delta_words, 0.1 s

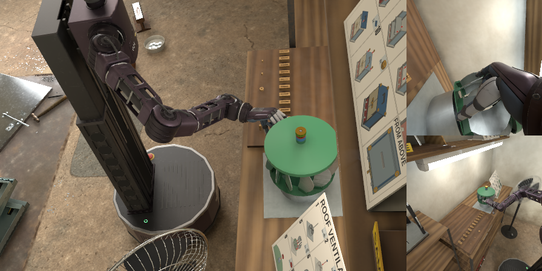R 36 1225 963, 53 63 -57, 80 -60 9, 61, tips 13 -11 103, 13 88 104, 6 37 63, -8 34 56, -18 32 50. Base. Camera 1356, -14 77 62, 98 18 0

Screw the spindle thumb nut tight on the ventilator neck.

R left 4 near 4 tipaway 0 close 1t500500500i500502499m500500500r500500500l500500500 B500500500
